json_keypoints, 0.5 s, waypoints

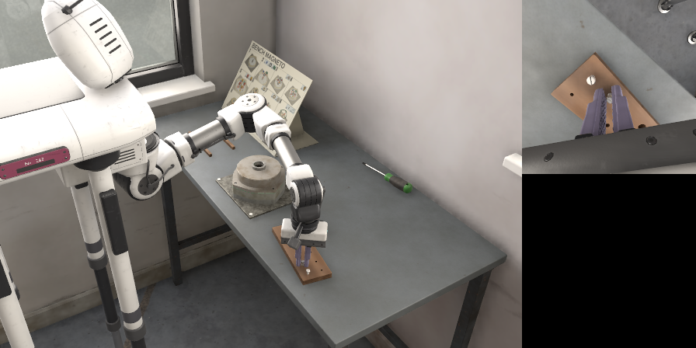R 530 -347 37, 0 1 -100, -78 63 0, 9. Base. Camera -118 -1211 1065, 42 70 -57, 85 -52 0
{"arm": {"points": [530.2, -347.4, 157.4, 541.6, -355.9, 37.3, 518.9, -337.4, 37.4]}, "base": [0.0, 0.0, 0.000]}

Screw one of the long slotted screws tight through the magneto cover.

{"arm": {"points": [532.4, -341.1, 234.5, 540.5, -346.7, 114.5, 524.6, -334.2, 114.6]}}
